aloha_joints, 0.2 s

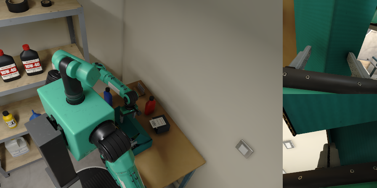R joints 4 28 -84 105 -89 -98 -77, 343 -119 170, 96 -23 14, 23 97 2, 2. L joints 62 22 -85 118 69 -97 -7, 386 13 259, -8 1 -100, -98 20 8, 82. Torso joints 847. Base. Camera -199 -615 1406, 51 46 -72, 73 -68 8
[1.079, 0.380, -1.480, 2.064, 1.200, -1.700, -0.125, 0.75, 0.069, 0.496, -1.471, 1.825, -1.559, -1.719, -1.337, 0.02, 0.847, 0.000, 0.000, 0.000]

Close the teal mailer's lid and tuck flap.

[1.048, 0.373, -1.496, 1.975, 1.221, -1.671, -0.196, 0.63, 0.067, 0.492, -1.462, 1.832, -1.547, -1.724, -1.354, 0.00, 0.847, 0.000, 0.000, 0.000]
